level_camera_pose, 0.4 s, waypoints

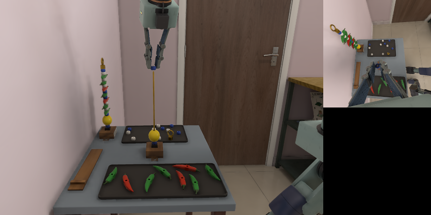R -27 79 732, -12 91 41, 96 0 28, 16. Camera 1170, 0 30 95, 100 0 0
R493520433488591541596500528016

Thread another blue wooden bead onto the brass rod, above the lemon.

R493553433488591541596500528011
